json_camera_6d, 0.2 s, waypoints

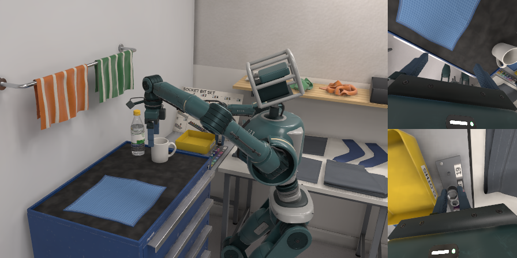R 150 80 2270, -2 93 37, 93 15 -33, 24. L -152 31 1490, -2 93 37, 7 -37 93, 110. Base. Camera 973, 2 -93 -37
{"right": {"position": [0.150, 0.080, 2.270], "rotation": [0.363, -0.338, 0.868, 0.932, 0.154, -0.330], "gripper": 0.024}, "left": {"position": [-0.152, 0.031, 1.490], "rotation": [-0.997, -0.047, 0.059, 0.073, -0.371, 0.926], "gripper": 0.110}, "base": [0.000, 0.000, 0.000]}

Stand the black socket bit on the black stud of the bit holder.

{"right": {"position": [0.148, 0.091, 2.275], "rotation": [0.360, -0.338, 0.869, 0.932, 0.157, -0.325], "gripper": 0.000}, "left": {"position": [-0.152, 0.031, 1.490], "rotation": [-0.997, -0.048, 0.059, 0.073, -0.371, 0.926], "gripper": 0.110}, "base": [0.000, 0.000, 0.000]}
